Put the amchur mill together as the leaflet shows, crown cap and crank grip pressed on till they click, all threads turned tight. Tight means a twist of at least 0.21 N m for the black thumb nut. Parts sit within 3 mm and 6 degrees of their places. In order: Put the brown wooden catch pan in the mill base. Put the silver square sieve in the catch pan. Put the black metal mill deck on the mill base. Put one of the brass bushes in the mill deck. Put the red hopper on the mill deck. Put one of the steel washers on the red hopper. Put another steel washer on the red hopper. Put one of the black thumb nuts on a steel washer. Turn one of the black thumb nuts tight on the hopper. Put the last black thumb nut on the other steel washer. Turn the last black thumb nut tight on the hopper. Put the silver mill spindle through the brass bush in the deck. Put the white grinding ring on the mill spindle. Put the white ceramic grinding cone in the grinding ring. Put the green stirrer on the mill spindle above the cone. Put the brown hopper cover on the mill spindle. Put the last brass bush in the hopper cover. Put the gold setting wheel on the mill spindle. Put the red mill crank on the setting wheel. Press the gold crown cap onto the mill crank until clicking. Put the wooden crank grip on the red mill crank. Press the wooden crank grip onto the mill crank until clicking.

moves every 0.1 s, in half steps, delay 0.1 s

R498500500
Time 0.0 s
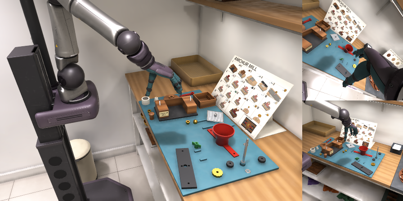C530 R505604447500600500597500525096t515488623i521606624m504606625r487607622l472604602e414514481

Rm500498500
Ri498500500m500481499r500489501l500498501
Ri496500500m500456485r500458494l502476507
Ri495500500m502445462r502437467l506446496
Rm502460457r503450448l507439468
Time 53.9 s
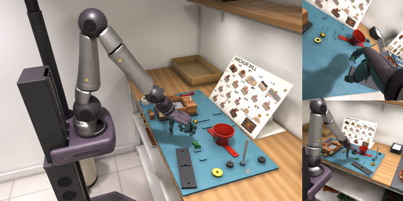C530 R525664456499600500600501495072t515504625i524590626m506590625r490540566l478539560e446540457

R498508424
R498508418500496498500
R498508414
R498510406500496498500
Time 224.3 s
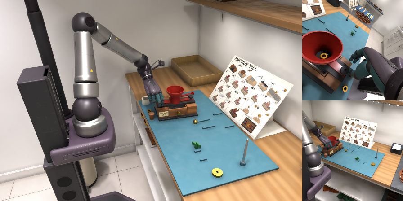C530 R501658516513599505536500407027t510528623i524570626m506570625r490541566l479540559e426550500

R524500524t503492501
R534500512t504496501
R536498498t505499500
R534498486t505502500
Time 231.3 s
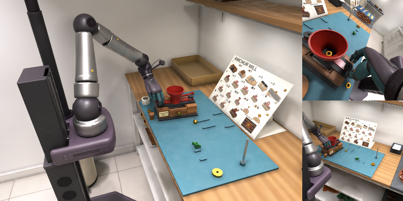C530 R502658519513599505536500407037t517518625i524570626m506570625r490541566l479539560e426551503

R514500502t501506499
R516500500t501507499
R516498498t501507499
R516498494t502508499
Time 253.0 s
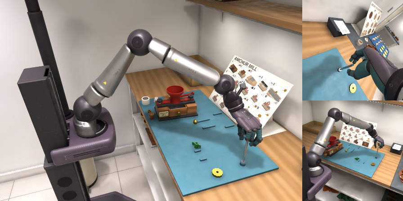C530 R584650423500600500570500429027t515526625i524568625m506568625r490540566l479539559e485562466

hold
hold
Rt500507500i500495500m500495500
hold
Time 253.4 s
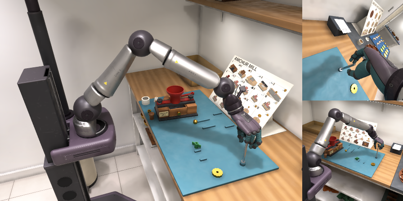C530 R584652423500600500570500429026t515526625i524568625m506567625r490540566l479539559e486563467

Ri500495500m500495500
Rt500505500i500495500m500495500
Rt500505500i500495500m500495500
Rt500505500i500495500m500495500
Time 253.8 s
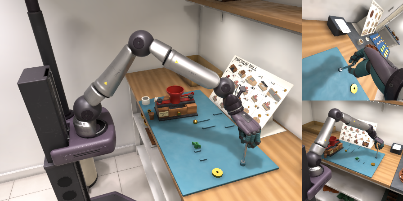C530 R584652423500600500570500429011t515534625i524561626m506560626r490540566l479539559e486563467

Rt500505500i500494500m500495500
Rt500505500i500494500m500495500
Rt500502500i500494500
Rt500505498i499498499m500498499
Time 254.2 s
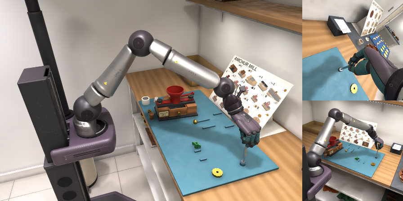C530 R584652423500600500570500429002t515538625i524555626m506556626r490540566l479539559e486563467

Rt500508497m500497498r500500498l500500498
Rr500500497l501500497
Rt500508498i500497499m500495498r500500497
Ri499495499r500500497l501501497
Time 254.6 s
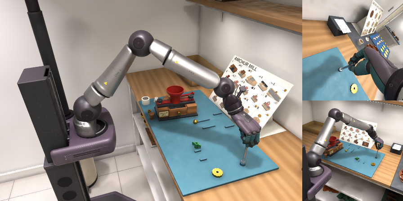C530 R584652423500600500570500429000t515541624i524555626m506555625r490540564l479539557e486563467

hold
R498496500
R498484500r500501498l500501499
R498470500
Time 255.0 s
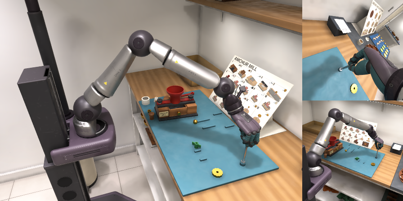C530 R584652423500600500570500429000t515540625i524554626m507554626r490540561l479540555e486563467

R496448502
R494430506
R486418520
R478414536
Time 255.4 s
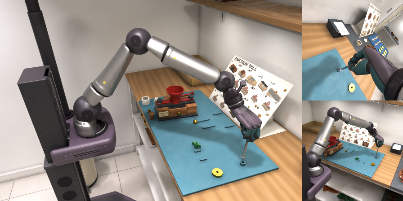C530 R583644423500600500570500429000t515540625i524554626m507554626r490541560l479541554e484560466

R466424556
R456436572500502500500
R450450582
R448460588
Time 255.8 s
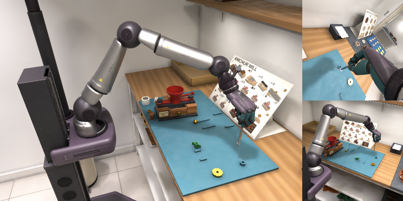C530 R580634430501600500570499429000t515541625i524554626m507554626r490541560l479541554e476555469

R446468590500502502500
R446472590500504502500
R446474590
R446476592
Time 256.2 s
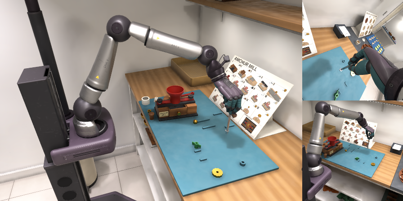C530 R570628446500600500569500427000t515541625i524554626m507554626r490541560l479541554e466550475

R446474592500502500500
R446476592500502500500
R444476590
R446476590502504500500
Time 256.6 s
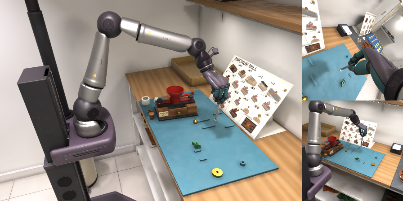C530 R563624459500600500568499427000t515541625i524554626m507554626r490541560l479541554e457547479

R446476590
R446474592
R446474592500502502500
R444474592500502502500
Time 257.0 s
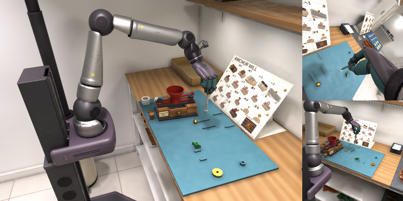C530 R554620476501600500567500426000t515541625i524554626m507554626r490541560l479541554e449544481

R446476590500504502500
R446476590
R446476590
R446476590500502500500
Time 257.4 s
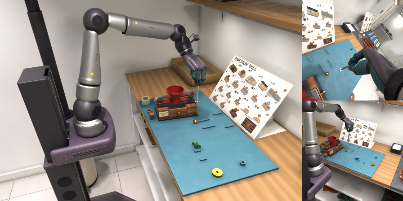C530 R545617490500600500566500424000t515541625i524554626m507554626r490541560l479541554e443543482

R444476590
R446476590500502500500
R446478592500502500500
R446484592
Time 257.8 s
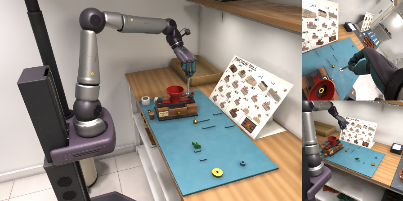C530 R537613505501600500565500424000t515541625i524554626m507554626r490541560l479541554e440543483

R446498590500502502500
R446514586
R452538574500502500500
R462560562502502500500
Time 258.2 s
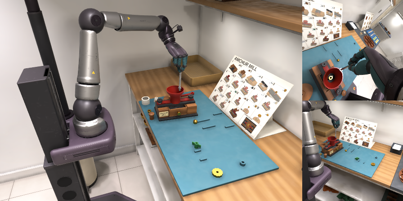C530 R528613519500600500564500423000t515541625i524554626m507554626r490541560l479541554e438544487

R474572540
R486574522
R492562508
R494548500
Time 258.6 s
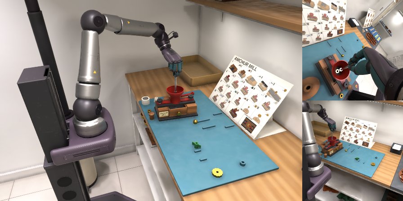C530 R525624526500600500563500422000t515541625i524554626m507554626r490541560l479541554e438547492

R496528498500500500500
hold
hold
hold
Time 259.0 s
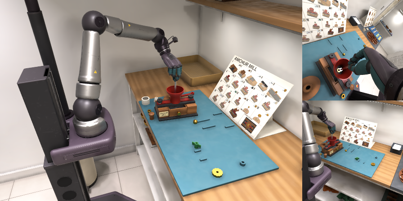C530 R524629526500600500563500423000t515541625i524554626m507554626r490541560l479541554e438548494

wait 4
R500498496
hold
Rt499506498i500497499r500501499
hold
hold
hold
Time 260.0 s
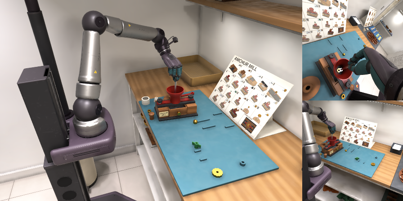C530 R524629526500600500563500423000t515541625i524554626m507554626r490542559l479541554e438548494

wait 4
R500500496
R502502496
R502506496
R500506498
hold
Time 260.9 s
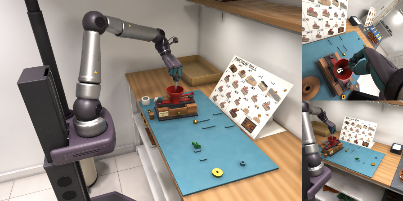C530 R525630526500600500563500423000t515541625i524553626m507554626r490542559l479541554e439548495

R498502498
hold
hold
hold
hold
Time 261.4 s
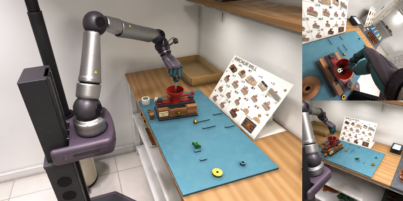C530 R525631526500600500563500423000t515541625i524553626m507554626r490542559l479541554e439548495

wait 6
R498502496
R498504496
R498506496
R498504498
R498504498
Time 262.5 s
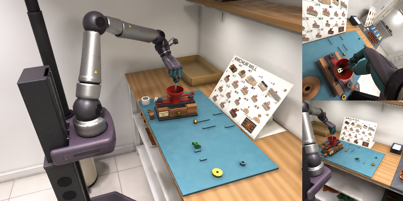C530 R525631526500600500563500423000t515541625i524553626m507554626r490542559l479541554e439548495

R498504498
R498506498
R498506498
R496508498
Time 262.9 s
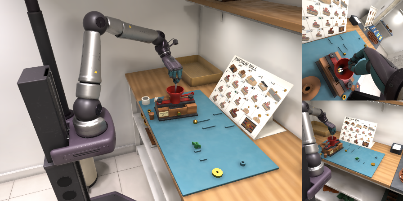C530 R525632526500600500563500423000t515541625i524553626m507554626r490542559l479541554e439548495

R496510498
R496510498
R496508498
R496506498
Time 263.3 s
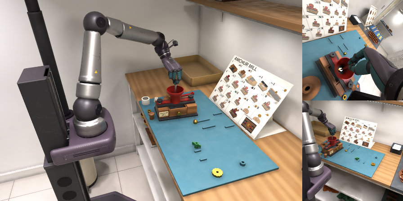C530 R524634526500600500563500422000t515541625i524553626m507554626r490542559l479541554e439549496

R496506498
R496506498
R496506498
hold
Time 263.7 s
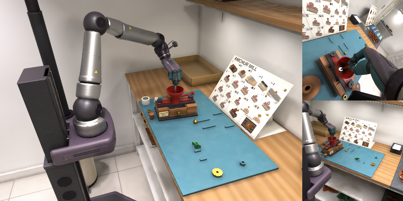C530 R524635526500600500563500423000t515541625i524553626m507554626r490542559l479541554e439549496

R498502498
R498502498
hold
R498498498t501506498i499497498
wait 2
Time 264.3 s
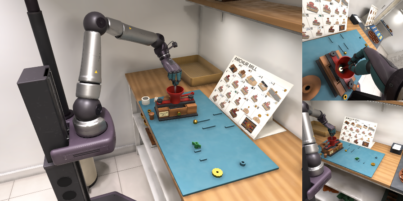C530 R524636526500600500563500423000t515541625i524553626m507554625r490542559l479541554e439549497

hold
hold
hold
Rt500504499i499498499m500498499
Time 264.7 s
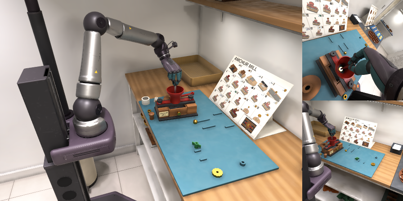C530 R524636526500600500563500423000t516540625i524554625m507554626r490542559l479541554e439549497

Rt500501500i500499500m500499500
Rt500498500i500502500m500502500
Rt500497500i500504500m500504500
Rt500493500i500507500m500507500r500500501l500500501
Rt500488500i500513500m500513500r500500502
Ri500509500m500509500l500500503
Rr500500502l500500502
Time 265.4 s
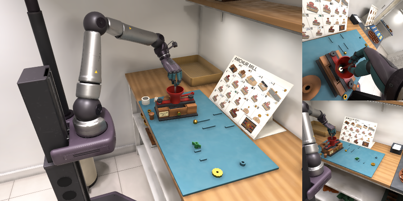C530 R524636526500600500563500423010t516535625i524559625m507560626r490542560l479541554e439549497

Ri499500500r499500502
Rm500499500l500500502
R500492496t499500500r500500502
R500468496r500500502
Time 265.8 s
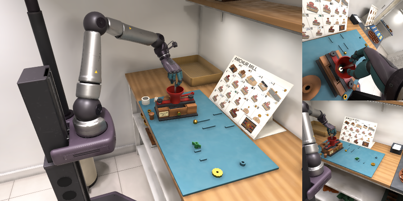C530 R524636526500600500563500423025t516527625i524566625m507567625r490542563l478541558e439549497

R492444502500496500500t500492500i500508501m500508500l500499501
R468428518500484500500t500481500i500520501m500520500r500499501
R438436538500466500500t500482500i500518500r500499501
R408474558500446500500i500511499
